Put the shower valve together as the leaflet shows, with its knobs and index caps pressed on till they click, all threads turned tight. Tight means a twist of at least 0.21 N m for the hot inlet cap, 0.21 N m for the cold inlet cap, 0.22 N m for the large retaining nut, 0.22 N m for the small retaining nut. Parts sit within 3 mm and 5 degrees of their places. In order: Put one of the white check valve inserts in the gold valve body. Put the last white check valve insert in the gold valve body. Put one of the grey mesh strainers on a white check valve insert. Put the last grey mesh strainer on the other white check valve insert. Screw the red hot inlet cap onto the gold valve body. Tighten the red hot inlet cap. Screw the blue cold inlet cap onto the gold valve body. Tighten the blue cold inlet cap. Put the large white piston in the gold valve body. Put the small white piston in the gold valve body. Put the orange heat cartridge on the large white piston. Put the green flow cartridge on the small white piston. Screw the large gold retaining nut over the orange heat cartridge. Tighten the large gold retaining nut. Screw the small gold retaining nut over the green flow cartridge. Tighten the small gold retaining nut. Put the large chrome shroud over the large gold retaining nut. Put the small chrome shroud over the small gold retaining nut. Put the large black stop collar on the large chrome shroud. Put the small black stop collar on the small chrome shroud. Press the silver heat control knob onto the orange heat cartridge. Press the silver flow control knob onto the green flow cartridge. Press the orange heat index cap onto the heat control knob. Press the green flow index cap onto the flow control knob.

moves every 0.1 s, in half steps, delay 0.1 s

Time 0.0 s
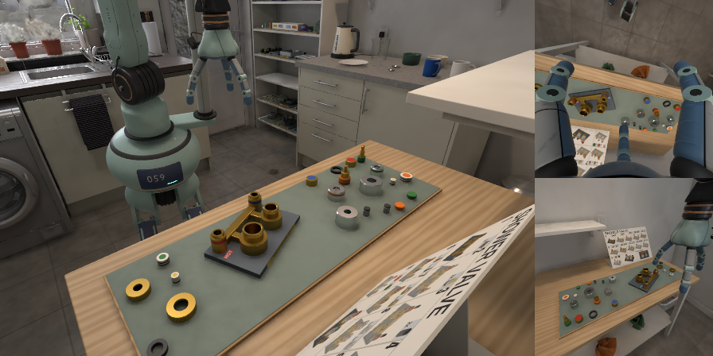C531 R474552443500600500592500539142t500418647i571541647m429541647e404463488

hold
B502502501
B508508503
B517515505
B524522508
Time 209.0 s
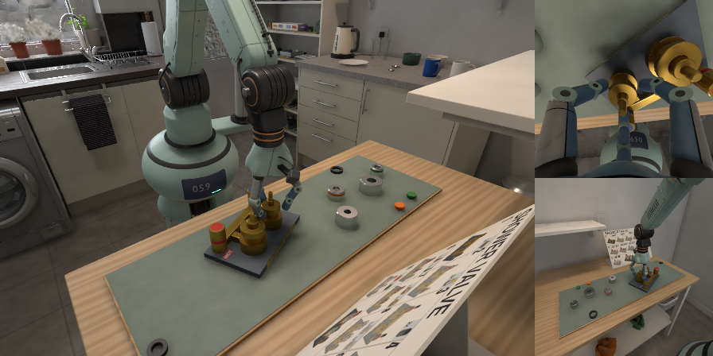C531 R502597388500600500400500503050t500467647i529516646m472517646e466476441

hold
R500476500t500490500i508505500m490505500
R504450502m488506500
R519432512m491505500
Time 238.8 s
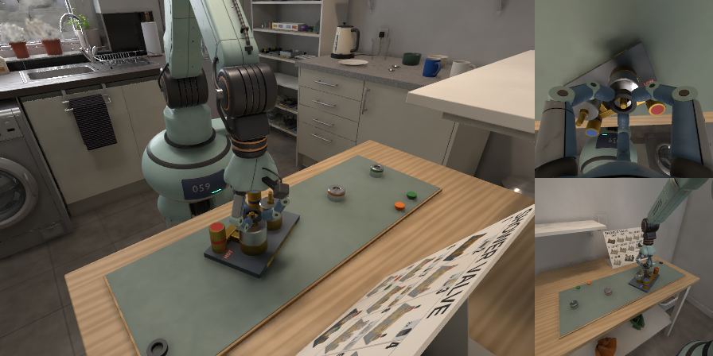C531 R494593369499600500400499492032t500477631i518510631m474514632e464480434

R500512500
R500510500
hold
R499504502t500503499i496498498m506497498
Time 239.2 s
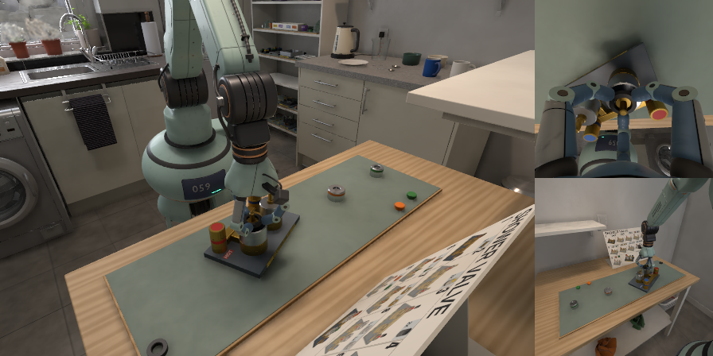C531 R494596369499600500400499492032t500477631i518510631m474514632e465481432

Rt500501499i498499499m502499499
Rt500499500i501501500m499500500
Rt500497500i502502500m497501502
Rt500495501i504502500m496502505
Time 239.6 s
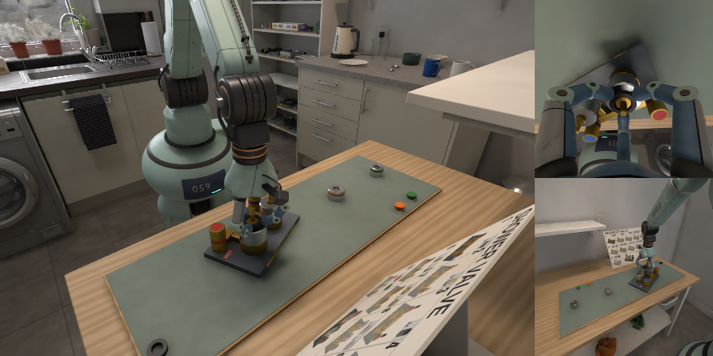C531 R494596369499600500400499492035t500476631i519510631m473515632e465481432

Ri503502500
Rt500497500
R500504500t500499499m495503504
Rm494503504
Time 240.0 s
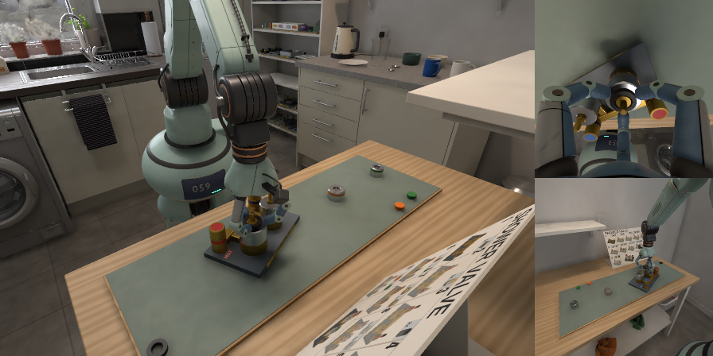C531 R494596370499600500400499492040t500472632i522512631m473515634e465481432

Rm494504505
Rm493504505
Rm492504505
Rm491505505
hold
Rm490505505
Rt500497502i505503502m487508508
Rt500496503i506504503m485509509
Rm484510509
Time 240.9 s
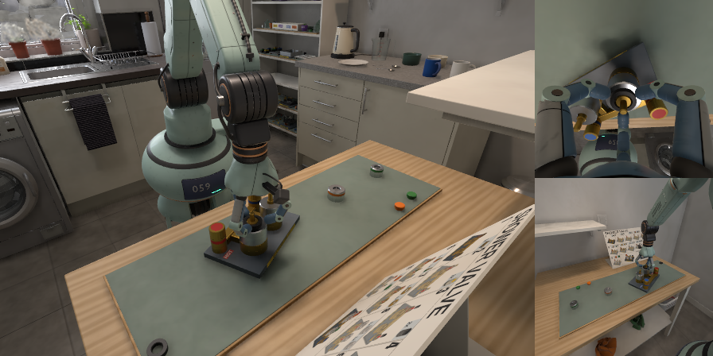C531 R494595369499600500400499492042t500471631i523513632m472515635e465481432

Rt500497502m483511509
Rm482512508
Rm480512507
Rm479513506
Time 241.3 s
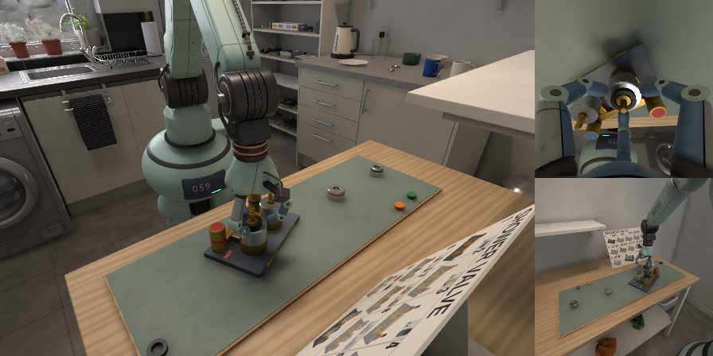C531 R494594369499600500400499492049t500467634i528516634m472516639e465481432

Rm478514506
R498516504499500497500m477514506
Rm477515506
Rm477514505
R496514503m477514505
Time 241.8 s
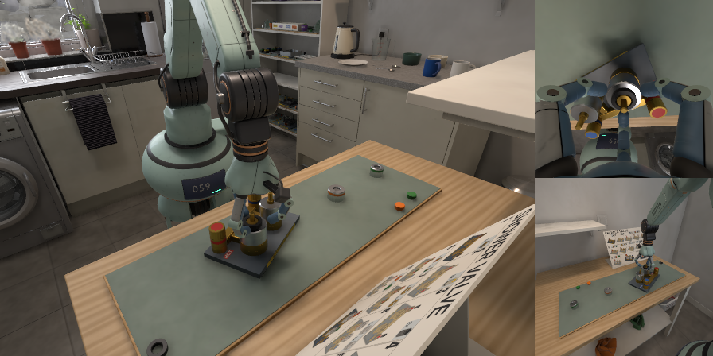C531 R494594369499600501400499492051t500467635i528516634m469518639e465481432

R495494504
R497462496t500504498i496498499m509495495
R483462476m511493502
R465484450m513492500
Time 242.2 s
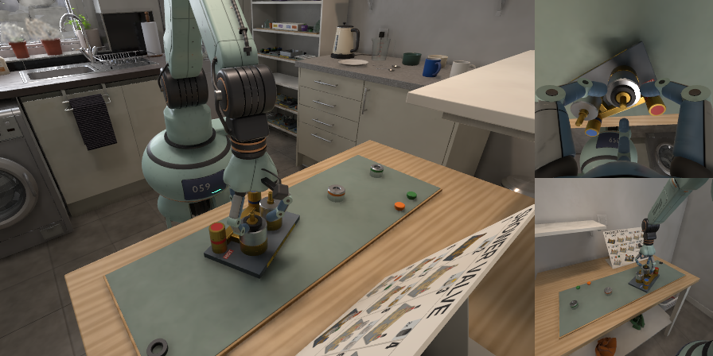C531 R494592369500600500400500492066t500467634i528516634m450529644e464480434

R454510433t500499499i498499499m515491490
R448528426t500497500m514491488
R448534428t500497501m512493490
R448536428t500498503i498499499m499500502
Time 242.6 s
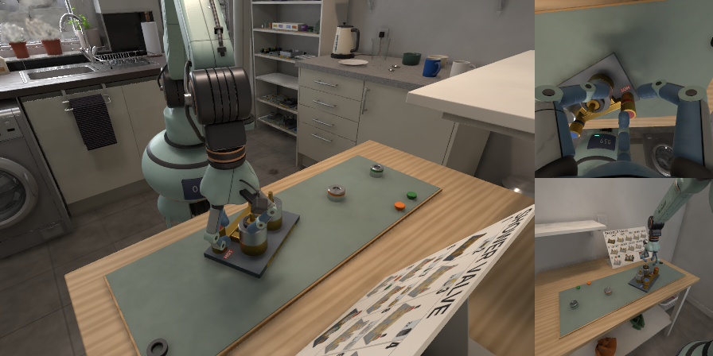C531 R484592356500600501400500492046t500469632i524514633m470517636e461484426

R448536428t500501502i495497498m501500502
R447536425t500503499i501500500m502499499
R448536426498500499500t500504497i501501500m502499496
R448538428t500503498
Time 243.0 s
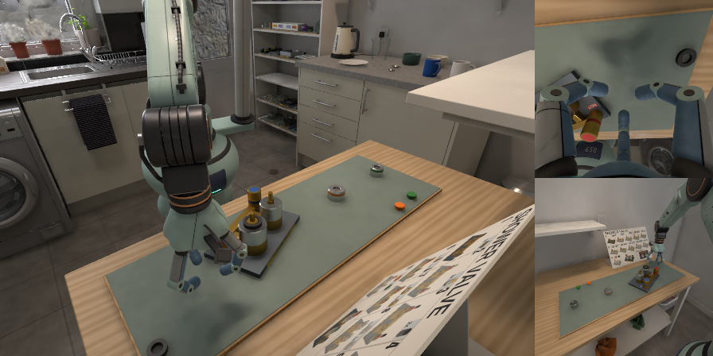C531 R473600340500600501400500492042t500469634i522513632m473516636e458495414

R448540428t500500499m502499498
R451540429t500501500m501499499
R461534446m501499500
R474524464
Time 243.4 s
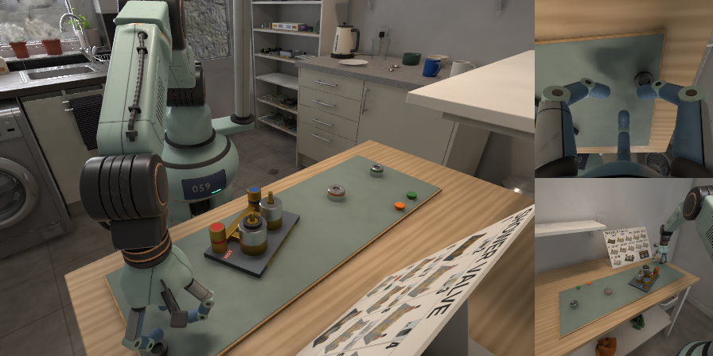C531 R461608324501600501400501492041t500471632i524514632m475514632e453510402

R487512482
R497504496497500501500
hold
hold
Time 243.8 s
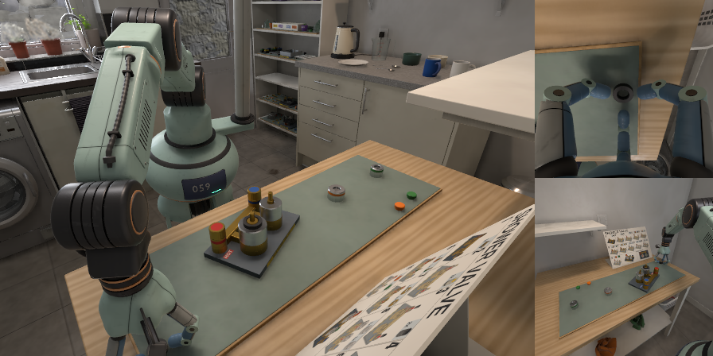C531 R458612319500600500400500492040t500472632i524514632m475514632e451515399

R502506496
R505512496
R504512497
R501508498
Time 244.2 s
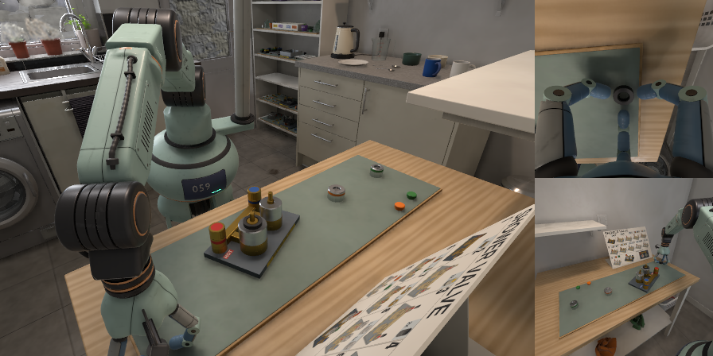C531 R458613319500600500400500492040t500472632i524514632m475514632e451516399

R500508500
R500508500
R500506500
Rt500505501i496498501m504498501
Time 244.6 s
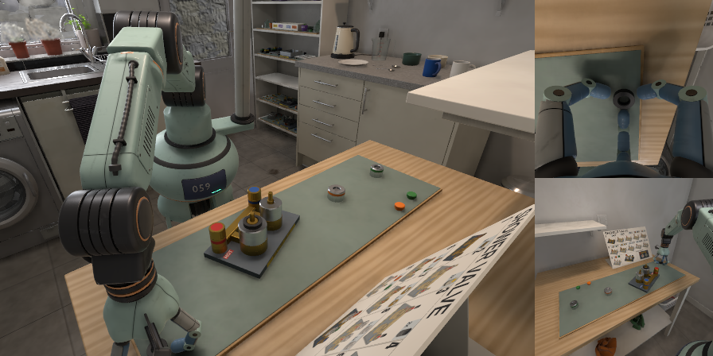C531 R458614319500600499400500492040t500472632i524514632m475514632e452517398

hold
hold
Rt500503500i496497500m504498500
Rt500503500i496497500m504498500
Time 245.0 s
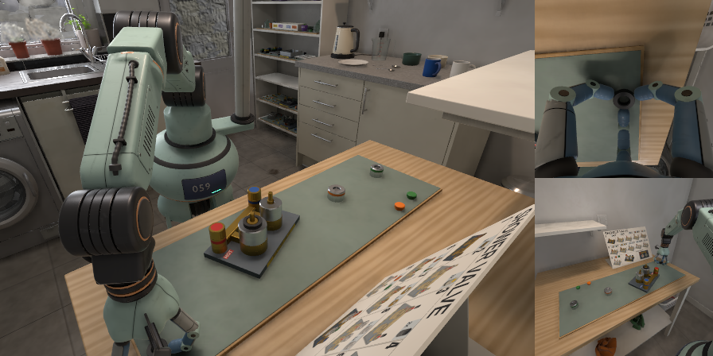C531 R458614319500600499400500492032t500476633i520512632m479512632e452517398

Ri496497500m504498500
Rt500503500i496498500m504498500
Rt500500499i498499499m502499499
Rt500502498i495497497m505497497
Rt500505496i492495494m508495494
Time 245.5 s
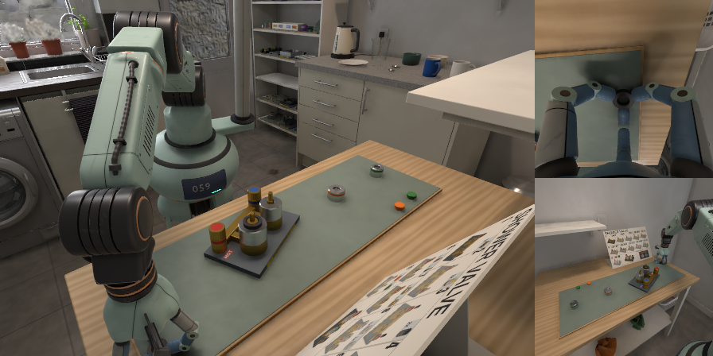C531 R458614319500600499400500492026t500479633i518510633m482511633e452517398

Rm508496495
Ri492496496
hold
Rm507496497
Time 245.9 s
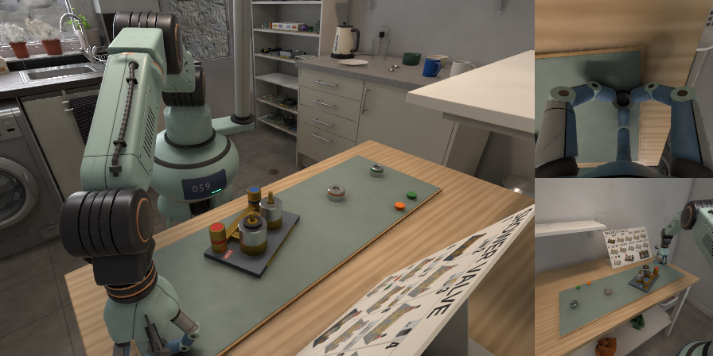C531 R458615319500600499400500492024t500479631i517509631m483510631e452517398

Rt500504498
R500502500
R500496500
R500488500
R500482500
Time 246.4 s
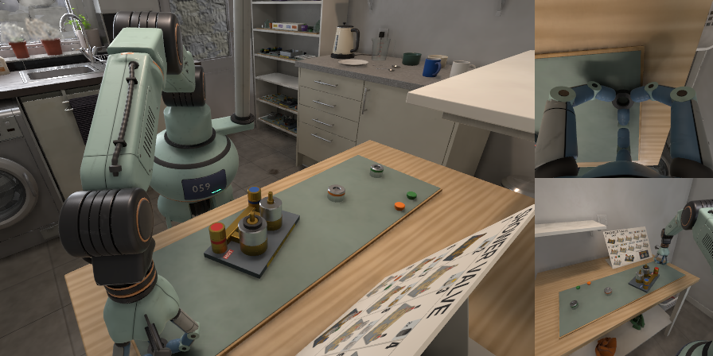C531 R458614319500600500400500492024t500479631i517509631m482510631e452517398

R501480503
R506478510
R515474524500496500500
R532466551500492500500
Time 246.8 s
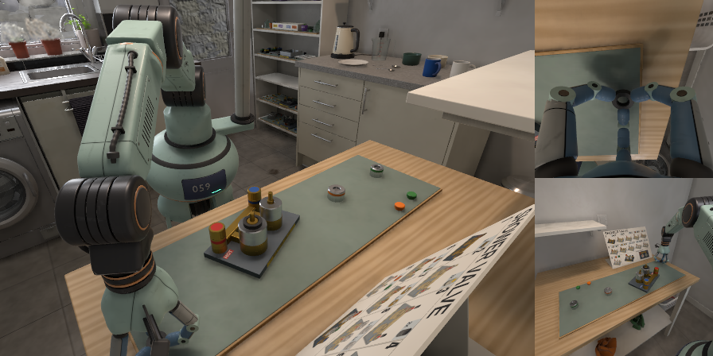C531 R459610319500600499400500492024t500479631i517509631m482510632e452514400

R547456574500490500500
R552454581502488501500
R549456580502488501500
R550456578503490499500
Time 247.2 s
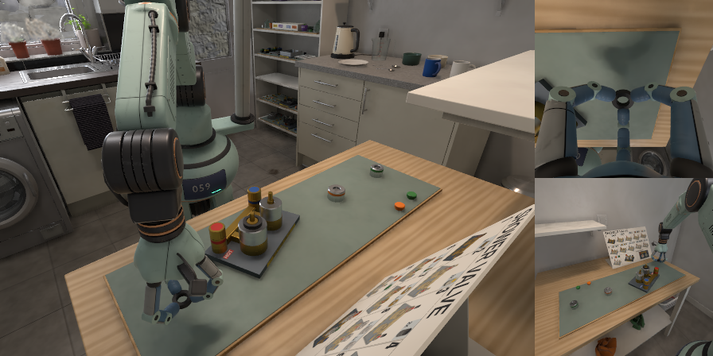C531 R468601333500600499401500484024t500479631i517509631m482510632e456499410

R550456578503490499500
R550456578502488501500
R548456577502488501500
R550460578503488499500
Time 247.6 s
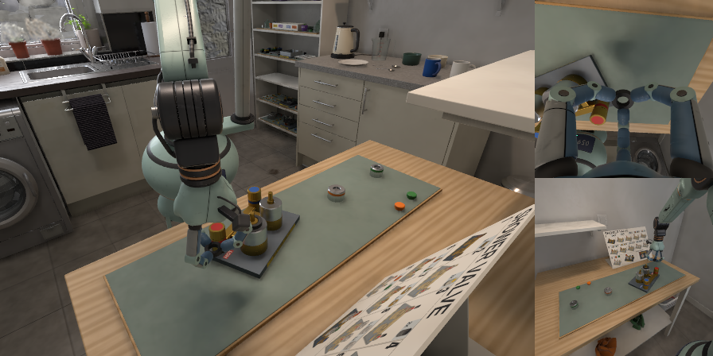C531 R479592351500600499403500476024t500479631i517509631m482510632e459486424

R551466579503488499500
R552480581503488499500
R553492584500488500500
R554502587500488500500
